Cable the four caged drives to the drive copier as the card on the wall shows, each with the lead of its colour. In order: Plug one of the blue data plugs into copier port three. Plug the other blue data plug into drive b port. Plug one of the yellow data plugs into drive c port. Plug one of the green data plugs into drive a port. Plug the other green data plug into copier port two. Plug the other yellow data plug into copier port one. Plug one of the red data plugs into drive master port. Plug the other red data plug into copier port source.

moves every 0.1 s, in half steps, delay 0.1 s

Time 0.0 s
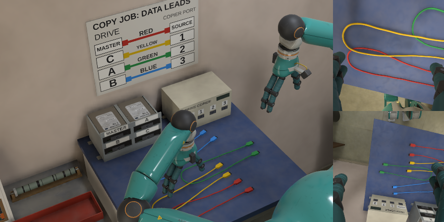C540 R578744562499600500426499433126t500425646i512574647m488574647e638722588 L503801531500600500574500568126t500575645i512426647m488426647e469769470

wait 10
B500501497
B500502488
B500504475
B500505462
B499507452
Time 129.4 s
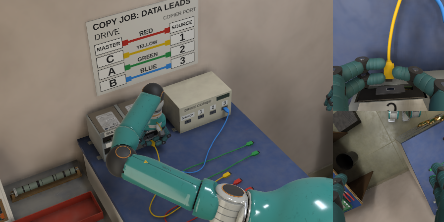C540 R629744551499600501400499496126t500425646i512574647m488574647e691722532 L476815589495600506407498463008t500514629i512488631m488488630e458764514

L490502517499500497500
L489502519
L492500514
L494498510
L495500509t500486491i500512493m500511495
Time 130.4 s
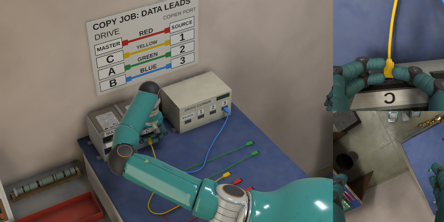C540 R629744551499600501400499496126t500425646i512574647m488574647e691722532 L473816594494599509405497468008t500513629i512488631m488488631e459765516

hold
hold
L496500507
L501500498
L509500484
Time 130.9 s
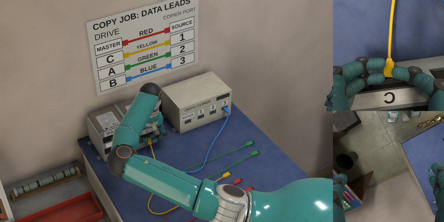C540 R629744550499600501400499496126t500425646i512574647m488574647e691722532 L473815594493599512404497472008t500513629i512488631m488488631e458764515

L516500470
L517498468
L511498477t500490494i500509495m500509495
L507500488498500499500m500508495
hold
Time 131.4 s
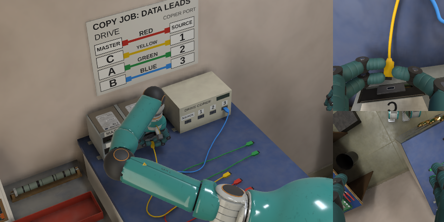C540 R629744551499600501400499496126t500425646i512574647m488574647e691722532 L476815588493599512404497472008t500513629i512488631m488488631e457763510

hold
hold
L501490494
L508480491
L525480494497496498500
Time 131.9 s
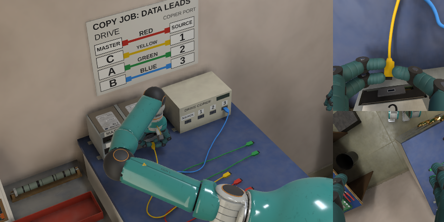C540 R629744551499600501400499496126t500425646i512574647m488574647e691722532 L476815587493599511404497472008t500514630i512489631m488488631e457762510

L544488500491490495500
L561508511488486493500
L567528516486486492500e521516554
L552542514490488494500
L532546509493492496500
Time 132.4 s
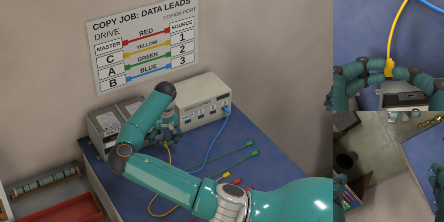C540 R629744551500600501400500496126t500425646i512574647m488574647e691722532 L489815588498600503407499464008t500514630i512489631m488488631e460764518

L514542504
L504532500501500498500t500490493i500508496m500507496
L501518498
L500510500
Lt500488493i500509496m500509496
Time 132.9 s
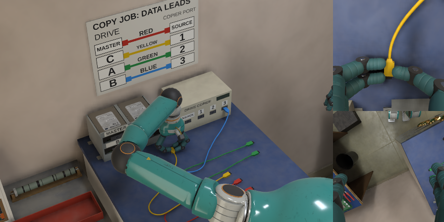C540 R629744551499600501400499496126t500425646i512574647m488574647e691722532 L493823589500600500408500460008t500513630i512488631m488488631e461768522

Lt500487491i500510495m500510495
Lt500486490i500511495m500511494
L499508497
hold
L500500500500500500500
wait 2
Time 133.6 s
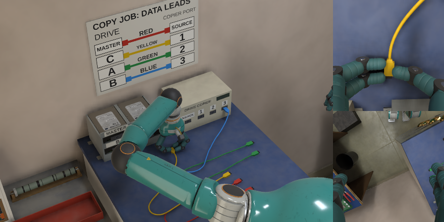C540 R629744551499600501400499496126t500425646i512574647m488574647e691722533 L493823589500600501408500460008t500514630i512489631m488489631e461768522

hold
Lt500488491i500509495m500509495
Lt500495497i500504498m500504498
Lt500501500i500499500m500499500
Lt500502500i500498500m500498500
Lt500504500i500496500m500496500
Lt500505500i500496500m500495500
Lt500503500i500496500
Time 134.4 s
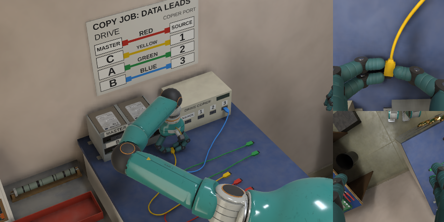C540 R629744551499600501400499496126t500425646i512574647m488574647e691722532 L493823589500600501408500460013t500516630i512486630m488486631e461768522

Li500498500m500498500
hold
L501504498
L500506496t500499500
L501508494
L500506496
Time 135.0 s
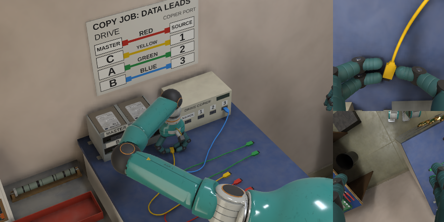C540 R629744551499600501400499496126t500425646i512574647m488574647e691722532 L494824589500600501408500461018t500518630i512484630m488484631e461768521

L502504497
L501504498
hold
Li500499501
hold
L500500500
L499498502t500501501
L498498503
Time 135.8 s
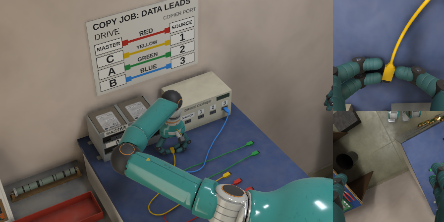C540 R629744551499600501400499496126t500425646i512574647m488574647e691722532 L494824588500600501408500460017t500517629i512484630m488484630e461768521

L498498503
L500502504
L501504503
L500506500
Lt500500499
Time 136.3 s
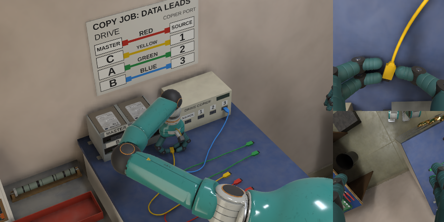C540 R629744551499600501400499496126t500425646i512574647m488574647e691722532 L493824589500600501408500460018t500518630i512483631m488484631e461768521

hold
Lt500499500
hold
hold
hold
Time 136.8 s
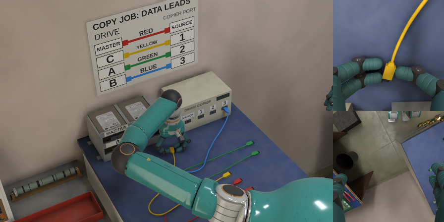C540 R629744551499600501400499496126t500425646i512574647m488574647e691722532 L493825589500600501408500460017t500517629i512484630m488484630e461768521

hold
L500500500
L499498502
L499498502
L499500502
L499502502
L500506500
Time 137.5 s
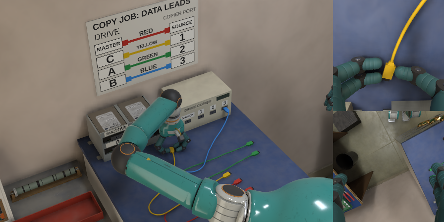C540 R629744551499600501400499496126t500425646i512574647m488574647e691722533 L493824589500600501408500460017t500517629i512483631m488484631e461768522

hold
hold
Lt500496500i500504500m500504500
L500502500i500505500m500505500
Lt500496500
Lt500502500i500505500m500499500
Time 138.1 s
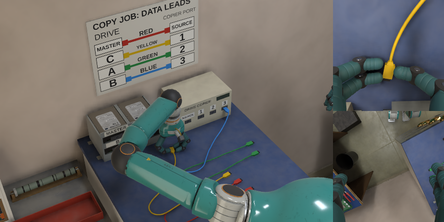C540 R629744551499600501400499496126t500425646i512574647m488574647e691722532 L493824589500600501408500460013t500515630i512486630m488485631e461768522

Lt500501500i500501500m500501500
L498500499t500495497i500503498m500505498
Lt500489494i500506496m500509496
L500502500t500486491i500509494m500511494
Lt500488492
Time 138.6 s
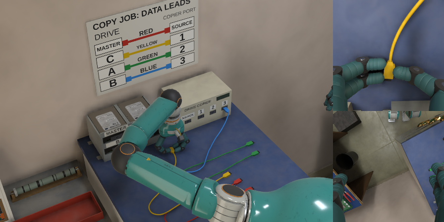C540 R629744551499600501400499496126t500425646i512574647m488574647e691722533 L493824589500600501408500460009t500514629i512488630m488487630e461768522

Lt500487492i500511494m500511494
L500500500m500511495
hold
hold
L500496500
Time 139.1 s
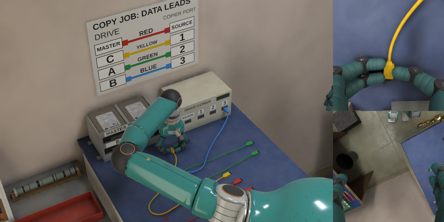C540 R629744551499600501400499496126t500425646i512574647m488574647e691722532 L493824589500600501408500461008t500513629i512488630m488488630e461768522

L500490500
L500484500
L498480499
L491470492499500502500
L478462482
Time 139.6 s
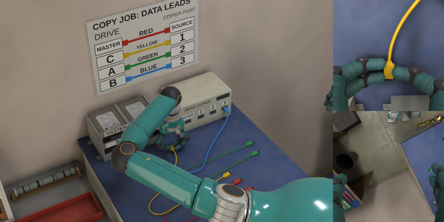C540 R629744551499600501400499496126t500425646i512574647m488574647e691722532 L493821589500600501408500461008t500513629i512488630m488488630e461767521

L458458466503500506500
L444460458506500510500
L443486483504500509500
L450514514
L465520533
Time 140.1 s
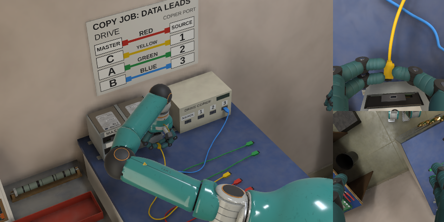C540 R629744551499600501400499496126t500425646i512574647m488574647e691722532 L481813583494600504408496460008t500513629i512488630m488488630e457762512

L477510531
L492502518502500501500
hold
L500500500
hold
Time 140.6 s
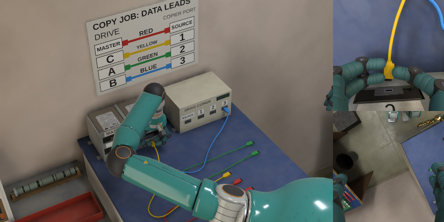C540 R629744551499600501400499496126t500425646i512574647m488574647e691722532 L476815588493600504408495460008t500513629i512488630m488488630e458764515

L499500502
L493500512501502498500
L486502524501506498500
L487502522
L493502517
L496500511
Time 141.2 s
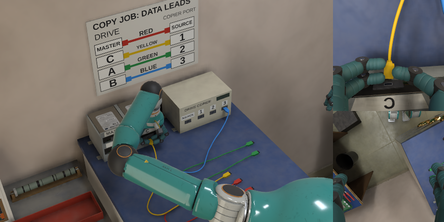C540 R629744551499600501400500496126t500425646i512574647m488574647e691722532 L474816592494600504407496463008t500513629i512488630m488488630e459765517

L495500509502500501500
L491500511505504503500
L489502514507510504500
L487502518509512505500
L487502518509510505500t500488493i500512493m500511494
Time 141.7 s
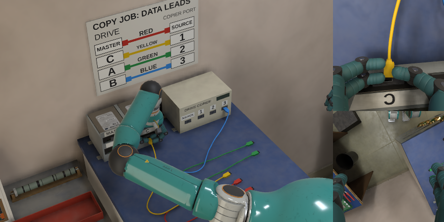C540 R629744551499600501400499496126t500425646i512574647m488574647e691722532 L473815593493600507406496466008t500513629i512488631m488488631e459766518

L487502518507506504500
hold
hold
L495502509
L500502500
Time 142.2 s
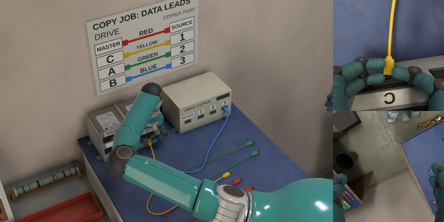C540 R629744550499600501400499496126t500425646i512574647m488574647e691722532 L473816594491599511404494471008t500513629i512488631m488488631e459766516

L506500485498500499500
L516500470
L517498468
L514498476
L507500488
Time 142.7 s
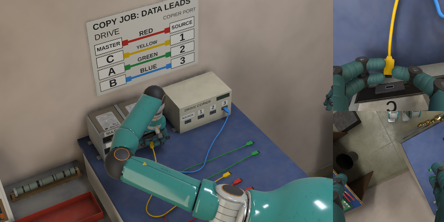C540 R629744551499600501400499496126t500425646i512574647m488574647e691722533 L475816589491599511404494471008t500513629i512488631m488488631e457764512

Lt500487492i500511494
hold
hold
L503488495
L503474488498498499500
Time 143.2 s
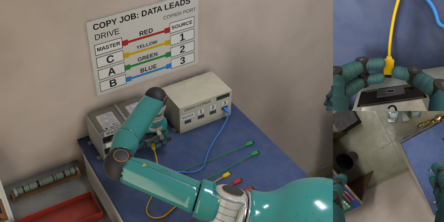C540 R629744551499600501400499496126t500425646i512574647m488574647e691722532 L476816587491599510404494471008t500513629i512488631m488488631e457764511

L486468473497496498500
L462470459493492496500
L435476445492488493500
L417486440489484491500
L413508439490482489500
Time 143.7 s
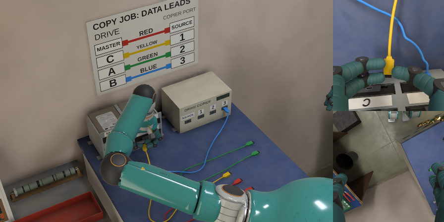C540 R629744551499600501400499496126t500425646i512574647m488574647e691722532 L469809579494600506406496466008t500513629i512488631m488488631e455760503

L425534446492486490500
L453556465494492494500
L482566487
L498556499t500486491i500513493m500512493
L500538500499500502500
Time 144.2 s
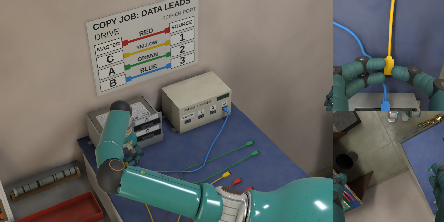C540 R629744551499600501400499496126t500425646i512574647m488574647e691722532 L454820568500600500410500457008t500513629i512488631m488488631e454757493

L500522500
L500512500
hold
hold
L499500502
hold
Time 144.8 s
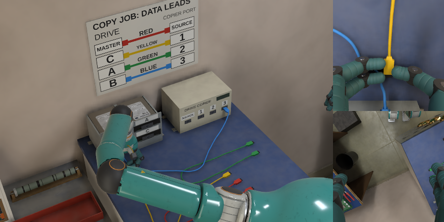C540 R629744551499600501400499496126t500425646i512574647m488574647e691722532 L454823568500600500410499456008t500513629i512488631m488488631e454758494

L500502500
hold
L500500500
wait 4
Lt500488492i500511494m500510494
Lt500495496i500504497m500504497
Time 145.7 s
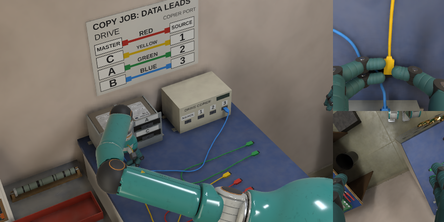C540 R629744551499600501400499496126t500425646i512574647m488574647e691722532 L453823568500600499410499457008t500513629i512488631m488488631e454758494

Lt500502499i500498499m500498499
Lt500505501i500495500m500495500
Lt500505500
Lt500504501m500495501
Lt500501500m500496501
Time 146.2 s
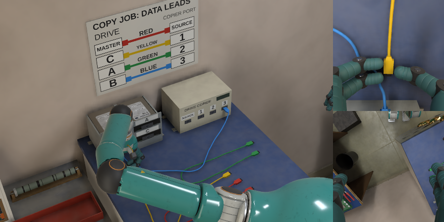C540 R629744551499600501400499496126t500425646i512574647m488574647e691722532 L453823568500600499410499457016t500517629i512484630m488485630e454758494

Lm500496501
L502504497
L504508493
L505510491m500498502
L505508491
L504506493
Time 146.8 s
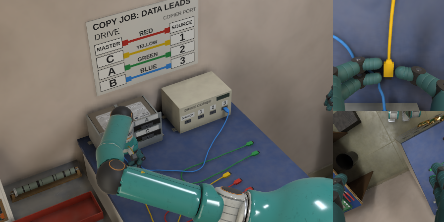C540 R629744551499600501400499496126t500425646i512574647m488574647e691722532 L454824567500600500410500456017t500518629i512483631m488483629e454757493

hold
L502506497
Lm500496503
hold
L501504498m500496504
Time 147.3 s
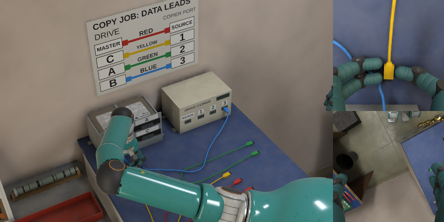C540 R629744551499600501400499496126t500425646i512574647m488574647e691722533 L454824566500600500410500456017t500518629i512483631m488484629e454757492

L501500498
L500498500
hold
L502506501
L502508501
L500508500
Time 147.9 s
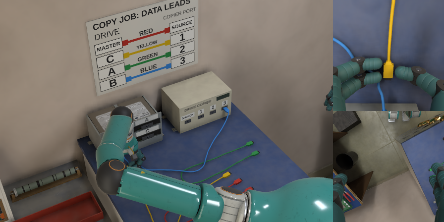C540 R629744551499600501400499496126t500425646i512574647m488574647e691722532 L454824566500600500410500456017t500518630i512483631m488483631e454757492

L500508500
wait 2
L499502502
L499498502
L499500502
L499502502500500500500
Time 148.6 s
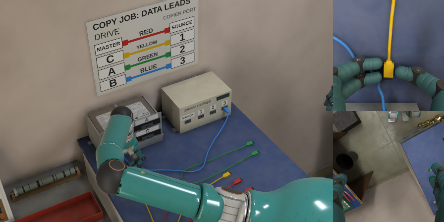C540 R629744551499600501400500496126t500425646i512574647m488574647e691722533 L454824567500600500410500456018t500518630i512483631m488483632e454757493

L501506503m500497501
L499510502
hold
Lm500497502
hold
L500506500
Lt500496500i500504500m500502501
L500504500t500495500i500505500m500504501
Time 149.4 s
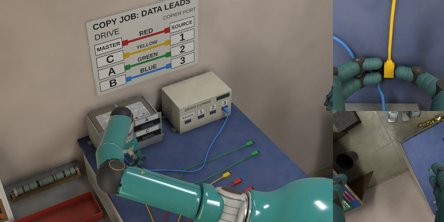C540 R629744551499600501400499496126t500425646i512574647m488574647e691722532 L454824567500600500410500456018t500518629i512483631m488483630e454757493

Li500505500m500504501
L497502501t500496500i500505500m500505501
Lt500502500i500500499m500505500
L498502499t500499498i500503498m500502499
L498502499t500497498i500504498m500503499
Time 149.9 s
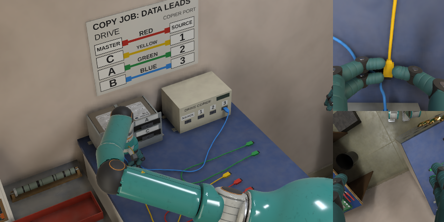C540 R629744551499600501400499496126t500425646i512574647m488574647e691722532 L454824567500600500410500457010t500514630i512488631m488487631e454757493

Lt500496498m500502499
L498500499
hold
Lm500502499
Lt500496498i500504498
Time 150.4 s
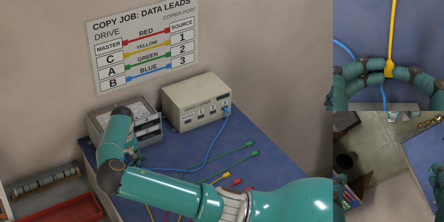C540 R629744551499600501400499496126t500425646i512574647m488574647e691722532 L454824567500600500410500456009t500514629i512488631m488488630e454757493

hold
Lt500495498i500505498m500503499
hold
Lt500494497i500506497m500504498
hold
Lt500493496i500507497m500505498
hold
L499500502t500492495i500508496m500506497
hold
Lt500491495i500509496m500507497
hold
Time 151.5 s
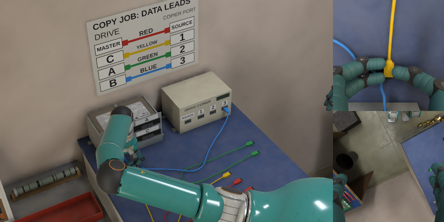C540 R629744551499600501400499496126t500425646i512574647m488574647e691722533 L454824567500600500410500456008t500513629i512488631m488488630e454757493

Lt500490494i500510495m500508496
L500500500
L500496500t500488493i500511494m500509495
L500490500
L500484500
L500480500t500487491i500512493m500510494
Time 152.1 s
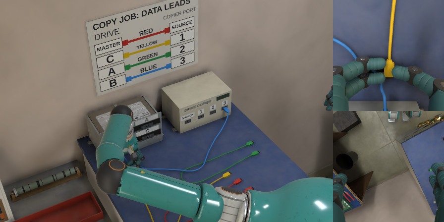C540 R629744551499600501400499496126t500425646i512574647m488574647e691722533 L454823567500600500410500457008t500513630i512488631m488488630e454757493

L503470502
L509458505t500486490i500513493m500511494
L522448510
L538444518502502501500
L566462530502506504500
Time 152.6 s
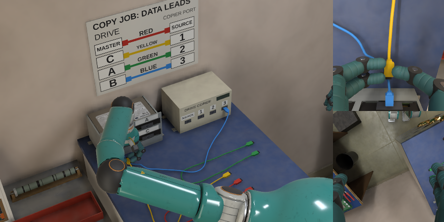C540 R629744551499600501400500496126t500425646i512574647m488574647e691722532 L456813568500600500410500457008t500513630i512489631m488488630e455757494

L591488539504508505500
L594510549506508506500
L583522552507508504500
L546532552
L506532550502502501500
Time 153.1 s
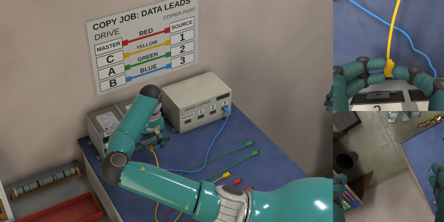C540 R629744551500600501400500496126t500425646i512574647m488574647e691722532 L477810579496600504407498462008t500513630i512489631m488488630e456762506

L484522539
L484510528
L492502514
hold
hold
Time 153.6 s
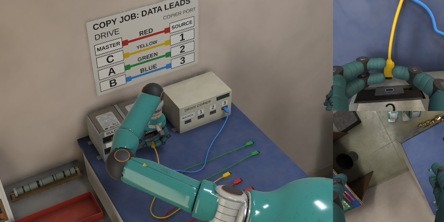C540 R629744551499600501400500496126t500425646i512574647m488574647e691722532 L476815588495600505407497463008t500513630i512489631m488488630e458767515

L494498515
L486498527501500503500e509498519
L487500525e508502518
L493500517e506500510
L495502509e503502506
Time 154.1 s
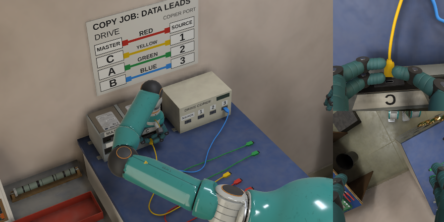C540 R629744551499600501400499496126t500425646i512574647m488574647e691722532 L474815592494600505407497463008t500513630i512489631m488488630e459767518

L494498510502502501500
L491500516503506502500
L487500518507510504500
L487502518509510505500
L487502518510510506500
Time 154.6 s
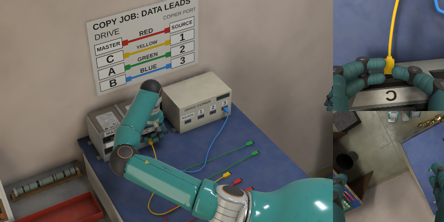C540 R629744551499600501400499496126t500425646i512574647m488574647e691723532 L474815594493600507406496467008t500513630i512489631m488488630e459767518

L486500520
hold
hold
hold
hold
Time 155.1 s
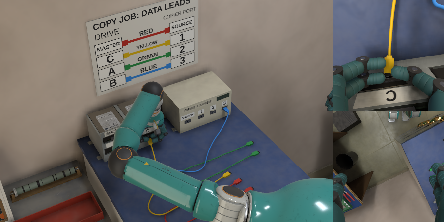C540 R629744550499600501400499496126t500425646i512574647m488574647e691723533 L473815594491599511404494472007t500513630i512488632m488488630e459767517

hold
hold
Lt500490494i500516490m500512494
L487500518
L491500511t500497501i500508496m500512494
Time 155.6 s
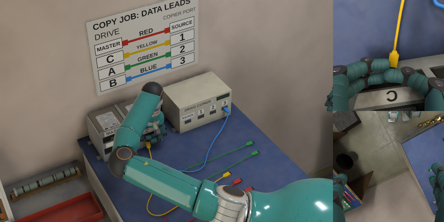C540 R629744550499600501400499496126t500425646i512574647m488574647e691723533 L473815594491599511404494472000t500503622i512494629m488489630e459767517

L495500501m500512494
L504498486500498500500t500496500m500512494
L510498471t500495499i500509495m500512494
L515500467498500499500m500509496
L514500473t500494498i500509495
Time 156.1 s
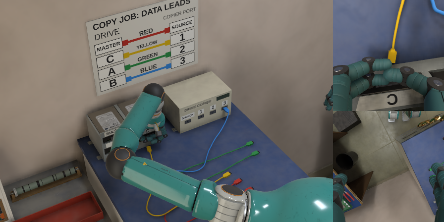C540 R629744551499600501400500496126t500425646i512574647m488574647e691723533 L475815591491599511404494472000t500502624i512496629m488496628e458766514

L499500506500500500500i500510494
Lt500493497m500508496
hold
hold
Lt500493496m500508495
